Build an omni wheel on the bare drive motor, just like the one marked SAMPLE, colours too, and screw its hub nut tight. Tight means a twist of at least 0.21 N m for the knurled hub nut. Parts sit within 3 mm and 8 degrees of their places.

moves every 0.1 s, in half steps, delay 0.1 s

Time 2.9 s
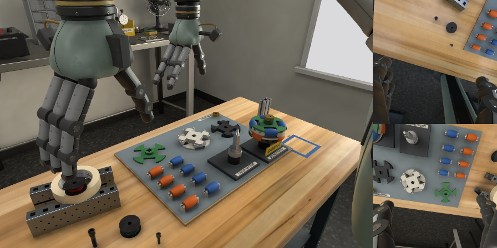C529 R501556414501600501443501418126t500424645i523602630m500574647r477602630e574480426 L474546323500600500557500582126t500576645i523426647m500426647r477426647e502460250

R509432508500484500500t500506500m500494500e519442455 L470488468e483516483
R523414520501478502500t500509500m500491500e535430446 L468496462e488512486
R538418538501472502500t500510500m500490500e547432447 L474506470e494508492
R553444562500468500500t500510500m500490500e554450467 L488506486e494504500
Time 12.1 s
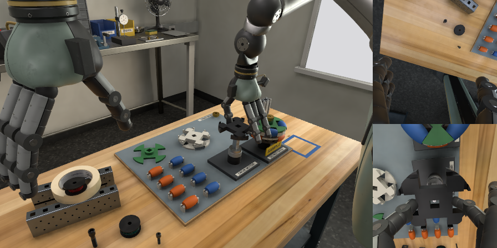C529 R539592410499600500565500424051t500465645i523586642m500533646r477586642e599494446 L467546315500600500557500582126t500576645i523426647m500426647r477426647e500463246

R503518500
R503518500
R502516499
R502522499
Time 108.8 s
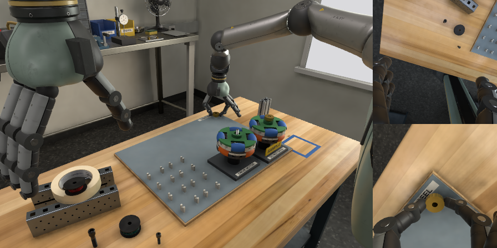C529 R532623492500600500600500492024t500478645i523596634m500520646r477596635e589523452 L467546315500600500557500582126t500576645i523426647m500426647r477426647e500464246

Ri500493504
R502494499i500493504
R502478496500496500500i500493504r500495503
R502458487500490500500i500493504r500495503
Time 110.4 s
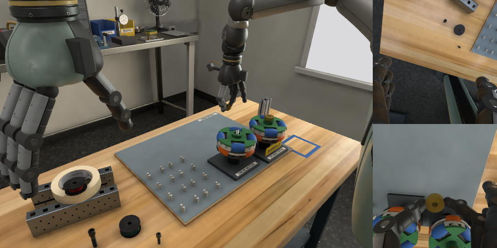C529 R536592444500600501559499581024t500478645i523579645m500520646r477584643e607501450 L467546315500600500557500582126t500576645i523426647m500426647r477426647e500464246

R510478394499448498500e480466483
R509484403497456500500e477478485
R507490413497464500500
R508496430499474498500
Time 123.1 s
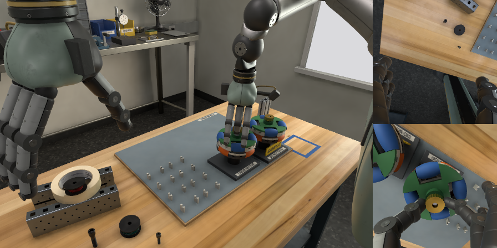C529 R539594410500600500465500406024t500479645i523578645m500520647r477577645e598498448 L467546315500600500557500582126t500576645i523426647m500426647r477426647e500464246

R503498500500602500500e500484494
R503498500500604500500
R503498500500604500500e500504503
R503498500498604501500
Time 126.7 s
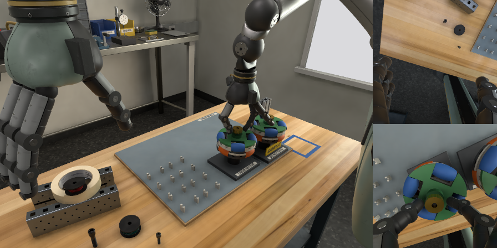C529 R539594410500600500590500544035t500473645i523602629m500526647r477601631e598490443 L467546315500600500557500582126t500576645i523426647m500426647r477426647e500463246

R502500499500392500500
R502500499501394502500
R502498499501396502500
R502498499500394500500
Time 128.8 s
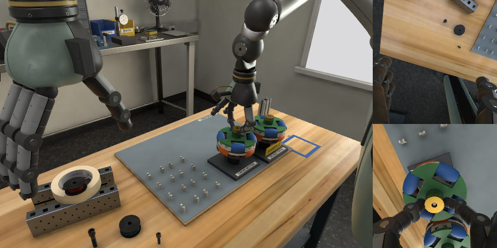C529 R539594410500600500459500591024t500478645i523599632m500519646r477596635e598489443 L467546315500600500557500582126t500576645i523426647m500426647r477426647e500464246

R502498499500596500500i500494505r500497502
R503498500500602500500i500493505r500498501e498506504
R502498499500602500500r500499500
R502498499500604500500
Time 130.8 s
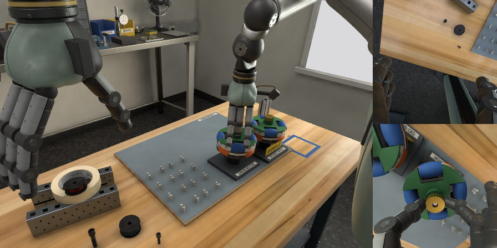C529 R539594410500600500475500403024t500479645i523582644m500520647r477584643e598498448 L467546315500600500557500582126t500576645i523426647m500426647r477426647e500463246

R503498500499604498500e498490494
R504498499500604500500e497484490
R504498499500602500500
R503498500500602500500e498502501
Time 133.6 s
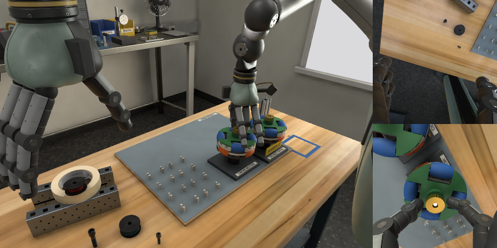C529 R539594410500600500531500405035t500473645i523600631m500526647r477600631e598494445 L467546315500600500557500582126t500576645i523426647m500426647r477426647e500463246

R503498500501394502500e499488493
R503498500501392502500r500503498
R502498499501392502500r500504496
R502498499500396500500r500503497e494492492
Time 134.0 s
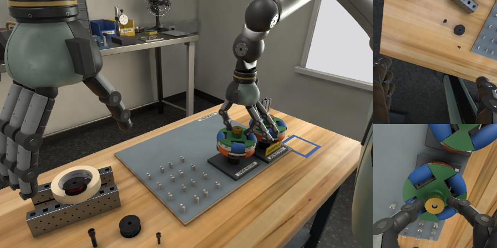C529 R539594410500600500591500458035t500473645i523602629m500526647r477600632e598491444 L467546315500600500557500582126t500576645i523426647m500426647r477426647e500464246

R502498499500394500500
R502498499501394502500e498508504
R502500499501394502500
R502500499500394500500
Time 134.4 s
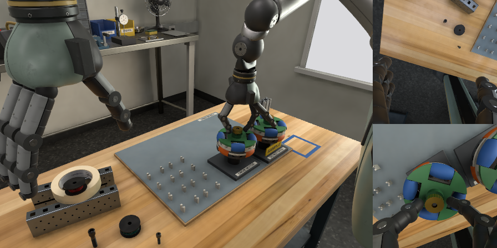C529 R539594410500600500594500535035t500473645i523602629m500526647r477602629e598491444 L467546315500600500557500582126t500576645i523426647m500426647r477426647e500463246

R503498500500394500500
R502498499501396502500
R502498499501396502500e498490494
R502498499500394500500
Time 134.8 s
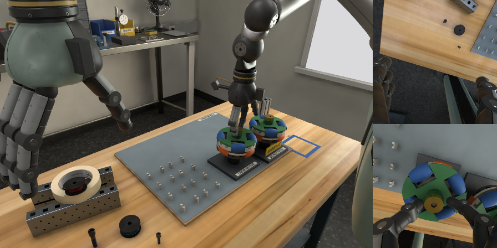C529 R539594410500600500540500592035t500473645i523602629m500526647r477603629e598491444 L467546315500600500557500582126t500576645i523426647m500426647r477426647e500463246

R502498499500394500500e500512506
R502500499501394502500
R503500500500404500500
R503498500500440500500
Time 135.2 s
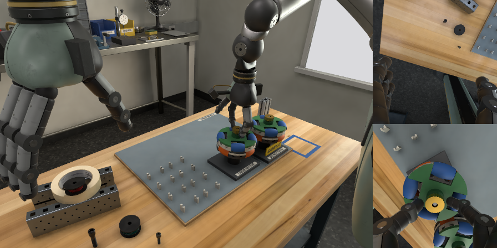C529 R539594410500600500462500592035t500473645i523602629m500526647r477603629e598491444 L467546315500600500557500582126t500576645i523426647m500426647r477426647e500464246

R502498499500478500500
hold
hold
R502498499500504500500t500502500m500498500
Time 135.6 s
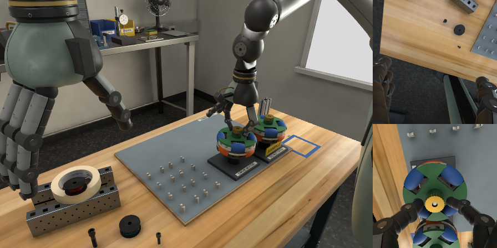C529 R539594410500600500438500578035t500473645i523602629m500526647r477603629e598491444 L467546315500600500557500582126t500576645i523426647m500426647r477426647e500464246

R502498499500506500500t500505500m500495500
R502500499500506500500m500495500
R503500500500510500500t500505500m500495500
R503498500501518502500t500502500m500494500
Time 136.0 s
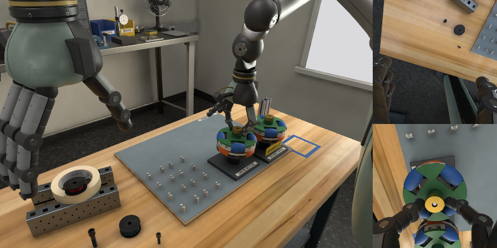C529 R539594410501600500440500580028t500476645i523602629m500522647r477603629e597491444 L467546315500600500557500582126t500576645i523426647m500426647r477426647e500464246

R502498499500526500500t500503499m500495498r500500501
R502500499500544500500t500507498i500496504m500489496r500496504
R502500499500562500500t500512496i500494505m500483493r500494505e498502501
R502498499500582500500i500494505m500483493r500492506
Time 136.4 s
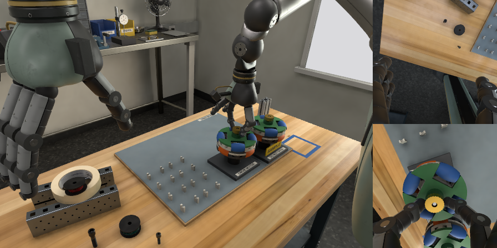C529 R539594410500600500459500591025t500477645i523602630m500520647r477602630e598492445 L467546315500600500557500582126t500576645i523426647m500426647r477426647e500464246

R502498499500596500500t500513496i500494505m500482494r500493505
R502498499500602500500i500494505r500493505e498508504
R503498500500602500500i500493505r500493504
R503498500500602500500r500493504
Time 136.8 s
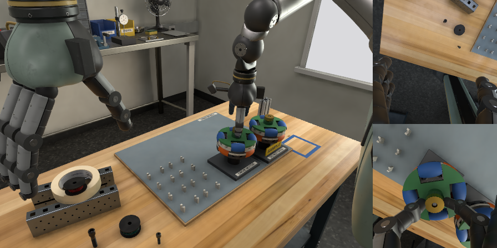C529 R539594410500600500527500596024t500478645i523595636m500519646r477593637e598493445 L467546315500600500557500582126t500576645i523426647m500426647r477426647e500464246

R501498502500604500500r500493504e498506504
R501498502500604500500i500496502m500483493r500493504
R503498500500604500500i500495503r500493504
R501498502500602500500i500495503r500493503e500506503
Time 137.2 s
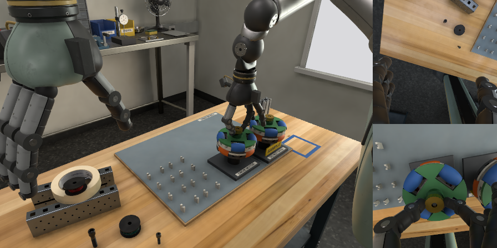C529 R539594410500600500587500549024t500478645i523588640m500519647r477584642e598495446 L467546315500600500557500582126t500576645i523426647m500426647r477426647e500463246

R501500502500604500500i500495502
R503498500500604500500
R503498500500604500500i500497501e500506503
R501498502500604500500i500496502
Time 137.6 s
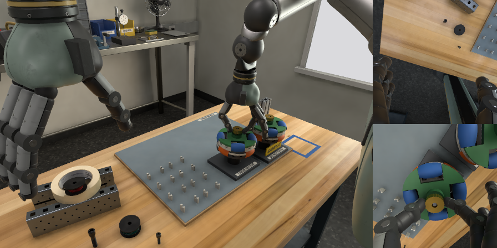C529 R539594410500600500597500474024t500478645i523582643m500519647r477577645e598497447 L467546315500600500557500582126t500576645i523426647m500426647r477426647e500463246

R504498502500602500500
R504498502500604500500e500506503
R503498500499606498500
R503498500499604498500e497492497
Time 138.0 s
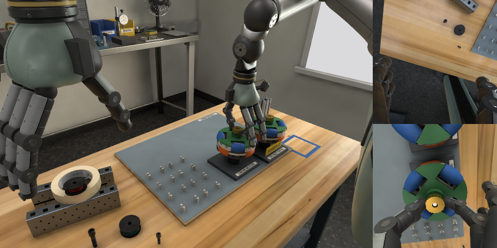C529 R539594410500600500550500413024t500479645i523578645m500520647r477577645e598499448 L467546315500600500557500582126t500576645i523426647m500426647r477426647e500464246

R504498502500604500500e499484493
R504498499500602500500
R504498499500604500500e497504500
R503498500500604500500
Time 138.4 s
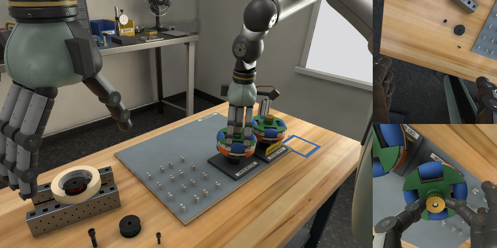C529 R539594410500600500474500403024t500479645i523578645m500520647r477577645e598497447 L467546315500600500557500582126t500576645i523426647m500426647r477426647e500464246

R504498499500604500500e498506501
R504498499500604500500
R503498500500602500500e501504504
R503498500498602501500e500488494
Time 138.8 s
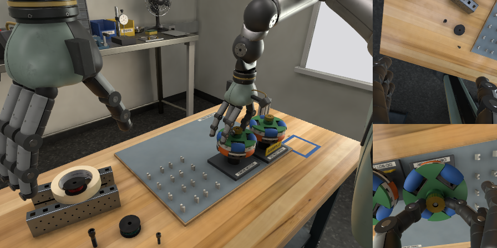C529 R539594410500600501413501451024t500479645i523578645m500521647r477577645e598499448 L467546315500600500557500582126t500576645i523426647m500426647r477426647e500464246

R502498499500604500500e498484494
R502498499500604500500
R502498499500594500500e501504504
R503498500498560501500
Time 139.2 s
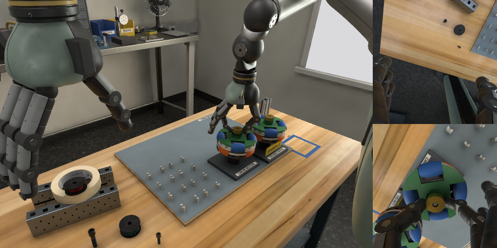C529 R539594410500600501403500526024t500479645i523578645m500520647r477577645e597498447 L467546315500600500557500582126t500576645i523426647m500426647r477426647e500463246

hold
hold
R502498499500500500500
hold
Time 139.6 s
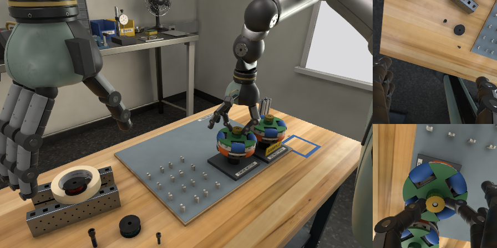C529 R539594410500600500414500551024t500479645i523578645m500520647r477577645e598498448 L467546315500600500557500582126t500576645i523426647m500426647r477426647e500464246

hold
R502498499500496500500t500508497m500485495
R502498499500488500500t500503499m500495499
R503498500500468500500t500499500m500501500
R503498500500444500500
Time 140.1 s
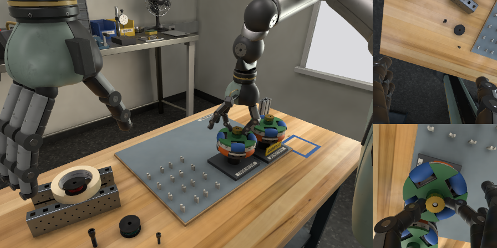C529 R539594410500600500412500547025t500479645i523578645m500521647r477577645e598498448 L467546315500600500557500582126t500576645i523426647m500426647r477426647e500464246

R502498499500420500500t500499500m500501500e496490495
R502500499501404502500
R502498499501396502500t500497500i500502499m500502500r500502499
R502498499500394500500t500495500m500504500e496490493
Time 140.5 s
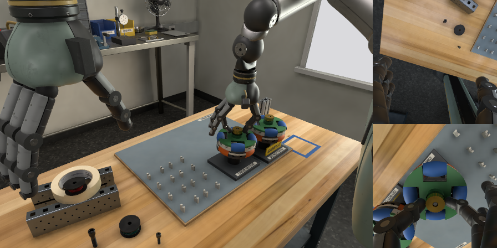C529 R539594410500600500400500493028t500477645i523578645m500523647r477577645e598497447 L467546315500600500557500582126t500576645i523426647m500426647r477426647e500463246

R502498499500392500500t500496500
R502498499501392502500i500509495m500501500r500509496
R503498500501394502500i500515491r500513493e498490494
R503500500502396499500i500516490r500516490
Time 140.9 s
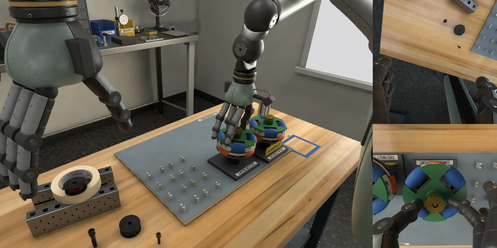C529 R539594410500600500437500423036t500473645i523581644m500526647r477581643e598495446 L467546315500600500557500582126t500576645i523426647m500426647r477426647e500464246

R502500499500394500500i500514490r500515490
R502498499501394502500r500511492e499492496
R502498499501394502500i500506495r500506495
R502498499500394500500r500502498e496490493
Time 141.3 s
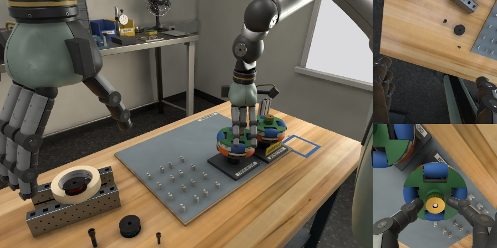C529 R539594410500600500511500401036t500473645i523599632m500526647r477600631e598493445 L467546315500600500557500582126t500576645i523426647m500426647r477426647e500463246

R502500499500394500500
R500498500501394502500r500503498
R502498499501394502500i500501499r500504496e496488493
R502498499500394500500r500503497
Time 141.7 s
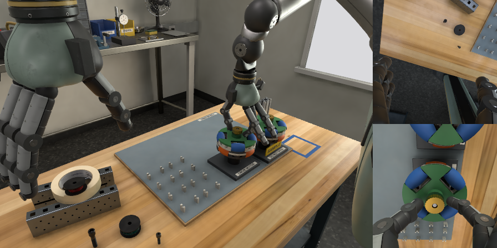C529 R539594410500600500579500439036t500473645i523602630m500526647r477600632e598491444 L467546315500600500557500582126t500576645i523426647m500426647r477426647e500464246

R502498499500394500500e498512507
R503500500501394502500
R503500500501394502500
R503498500501394502500
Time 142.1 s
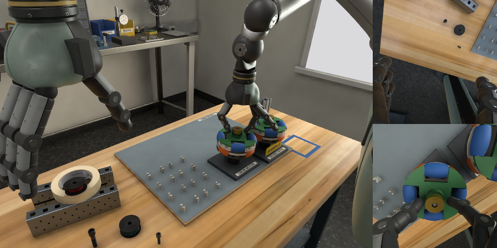C529 R539594410500600500599500515036t500473645i523602629m500526647r477603629e598492444 L467546315500600500557500582126t500576645i523426647m500426647r477426647e500464246

R502498499500392500500e496488493
R502498499500394500500
R500498497501394502500e497508503
R502500499501396502500
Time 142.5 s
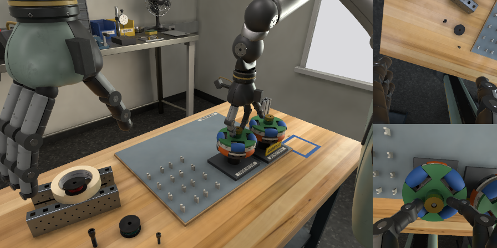C529 R539594410500600500558500582036t500473645i523602629m500526647r477603629e598490443 L467546315500600500557500582126t500576645i523426647m500426647r477426647e500463246

R503500500500394500500
R503498500500394500500
R502498499501394502500
R502498499501404502500
